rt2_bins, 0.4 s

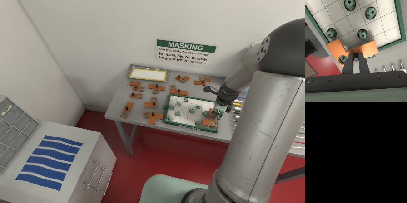R 473 -56 61, 0 0 -100, 94 -34 0, 12. Camera 6 166 703, 60 13 -79, 22 -98 0

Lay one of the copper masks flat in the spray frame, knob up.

0 127 128 124 128 128 127 255
